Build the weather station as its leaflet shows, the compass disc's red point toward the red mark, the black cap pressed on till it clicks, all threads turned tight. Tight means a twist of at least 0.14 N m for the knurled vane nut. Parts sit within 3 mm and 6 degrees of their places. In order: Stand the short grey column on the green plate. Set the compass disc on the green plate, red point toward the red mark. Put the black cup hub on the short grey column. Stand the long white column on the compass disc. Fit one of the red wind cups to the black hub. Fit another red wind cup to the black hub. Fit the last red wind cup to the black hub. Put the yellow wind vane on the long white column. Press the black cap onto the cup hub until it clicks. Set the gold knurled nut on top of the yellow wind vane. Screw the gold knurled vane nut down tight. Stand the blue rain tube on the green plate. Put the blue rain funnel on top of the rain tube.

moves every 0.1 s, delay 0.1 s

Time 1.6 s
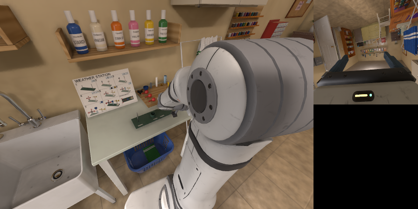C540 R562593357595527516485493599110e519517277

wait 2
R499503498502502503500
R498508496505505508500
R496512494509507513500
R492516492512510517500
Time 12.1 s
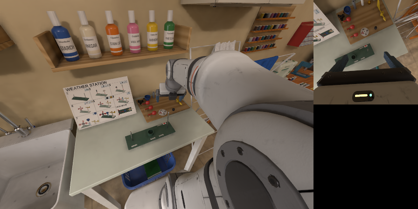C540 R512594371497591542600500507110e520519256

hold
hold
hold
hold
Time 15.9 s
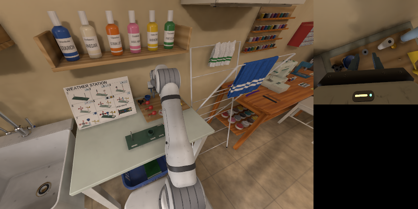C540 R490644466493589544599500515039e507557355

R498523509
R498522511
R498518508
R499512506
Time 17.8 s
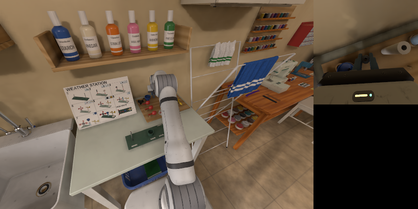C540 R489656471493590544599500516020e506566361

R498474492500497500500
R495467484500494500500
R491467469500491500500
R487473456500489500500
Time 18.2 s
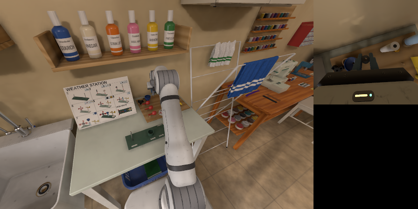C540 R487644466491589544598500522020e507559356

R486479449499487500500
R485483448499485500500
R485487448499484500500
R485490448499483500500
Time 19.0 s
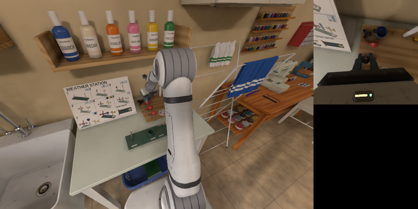C540 R475632422472590535577499563020e508531325

R485495448499482501500
R485495448500481501500
R485496447500481500500
R485496447499482500500
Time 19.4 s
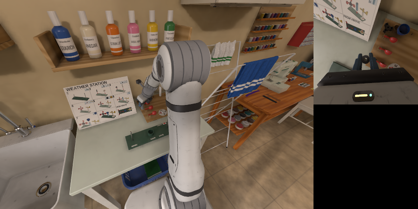C540 R468629399463589526557499582020e510524311

R485497446499483500500
R486497446499484500500
R485498445499485500500
R485499446499486500500
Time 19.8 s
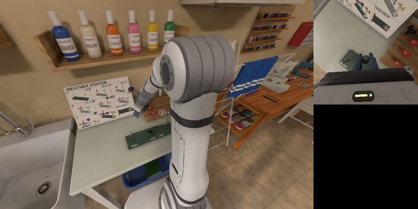C540 R462628376459590516536500593020e512520298

R487501452500489500500
R490502460500491500500
R493504472499494500500
R495505483499497500500
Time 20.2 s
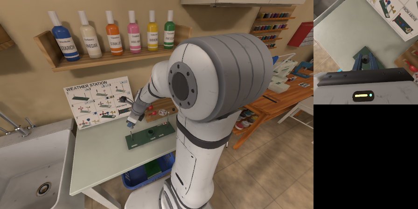C540 R457628356457590510521499598020e514518286

R497504492
R499501497500499500500
hold
hold
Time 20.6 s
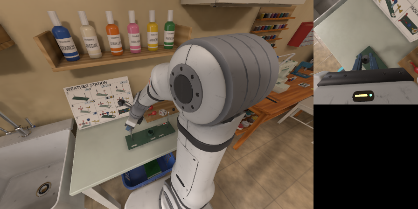C540 R456630353457590508519500598020e515517284

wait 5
R500504500
R500508501
R499509501
R500507500500501501500
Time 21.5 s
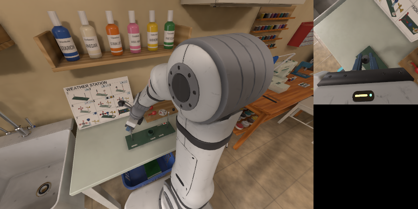C540 R456631353457590508518500598020e514518286

R500504499
R499502500500500500500
hold
R500499500
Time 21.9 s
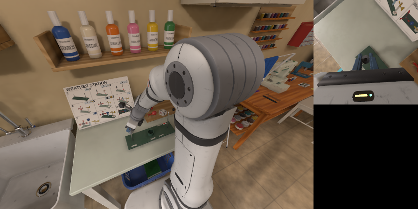C540 R456634353456590508519500598020e513518287

R500501500
R500509500
R500519501
R500528501
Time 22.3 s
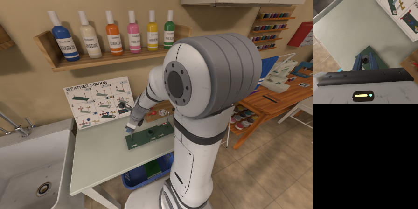C540 R456635353456590508519500598020e513518288

R500534500
R499534500
R499529500
R499520500
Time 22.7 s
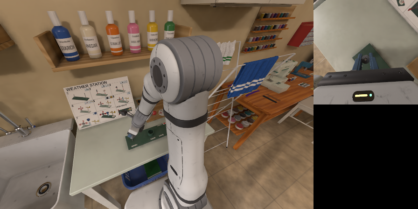C540 R456649353456590508519500598020e507521299

R500513500
R500507500
hold
hold
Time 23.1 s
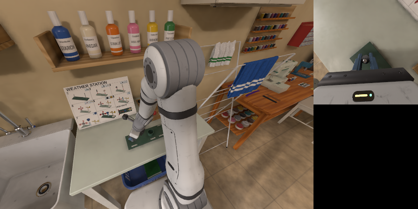C540 R456655353456590508519500598020e504523305

R500501500500500500510
hold
hold
hold
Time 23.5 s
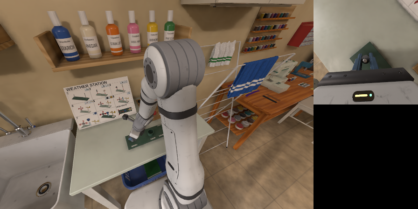C540 R456655353456589508519500598025e504523305

hold
hold
R500500500
R500499500
R503493499
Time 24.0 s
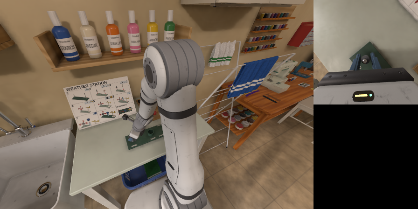C540 R456655353456590508519500598030e504523305

R507485499
R513474498
R517463498499500500509
R518452501
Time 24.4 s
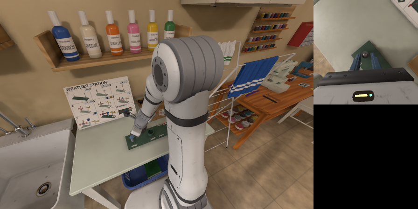C540 R460646352456589508519500598030e508520298

R516446507
R511444516500502500500
R506444524500504501500
R501447531500506502500
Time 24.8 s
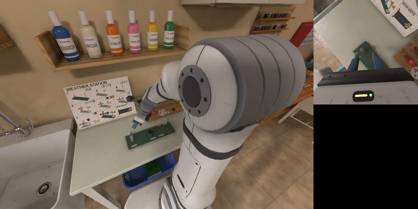C540 R466623357456589509521500598039e517517281

R499450536501507502500
R498454540501508502500
R498458544501508503500
R501464549501509503500
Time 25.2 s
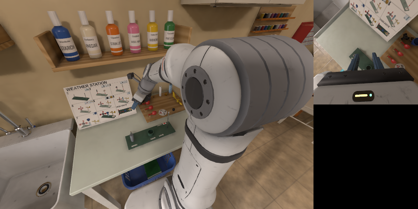C540 R465600376454587516533500594039e517517282

R505472552501510503500
R514486552502510504500
R523500550502510504500
R532516542502510503500
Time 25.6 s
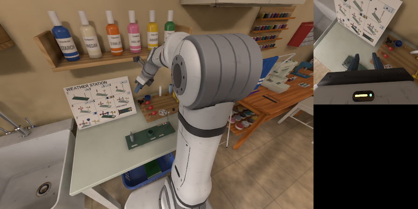C540 R470592395453585523545501589039e516518292

R537529532503511503500
R538537521503511503500
R538542513503511503500
R538546509502510502500
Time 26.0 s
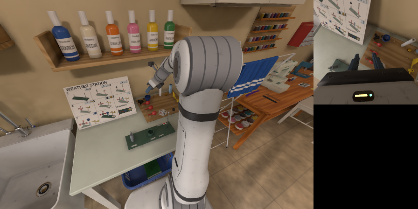C540 R487608409453581534560501580039e518521304

R537547506502510502500
R535548504502510502500
R533549502502509502500
R530551503502508501500
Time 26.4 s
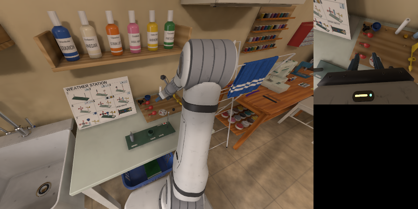C540 R501626411456579542570501572039e521523310

R526552504502507501500
R517547505502506501500
R510540507502505500500
R502529508501503500500
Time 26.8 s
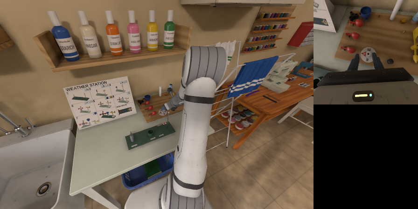C540 R511650413459577549577500564039e527531327

R498518507500502500500
R498508504
hold
hold
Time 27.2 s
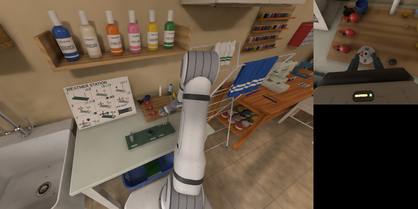C540 R511655415460577549578501563039e527534331

hold
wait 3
R496507504
R493513508501500500500
R493514509
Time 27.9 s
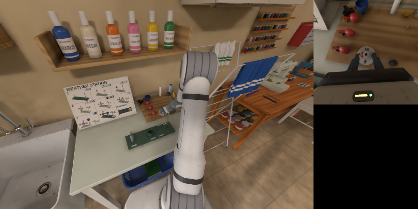C540 R509656416460577550578500563039e527535332

R495510507
R498505503
R499502501
hold
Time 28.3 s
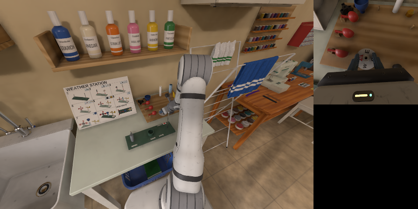C540 R508660418460577550578500563039e526538337

R500499500500500500461
hold
hold
hold
hold
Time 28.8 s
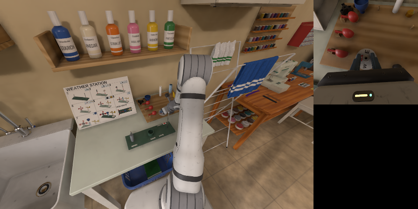C540 R508660419460577550578500563025e526538337

hold
hold
hold
R500492500
R500483499
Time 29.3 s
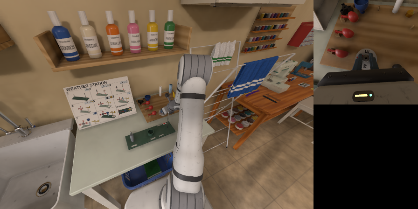C540 R508660418460577550578500563020e526538337

R500470498
R500459497
R500448495
R500443492
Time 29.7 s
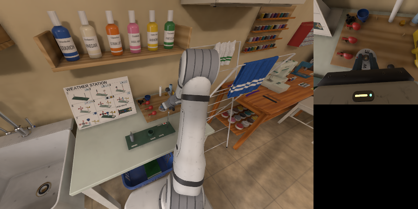C540 R508645418460577550578500563020e525532328

R501448490
R501456488500502500500
R502466489500510500500
R502474490500518500500
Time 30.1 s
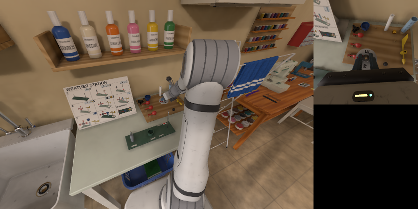C540 R508624413462576552580500560020e523523310

R503481491500521500500
R504485492499522500500
R504487492499522500500
R503490492500519500500
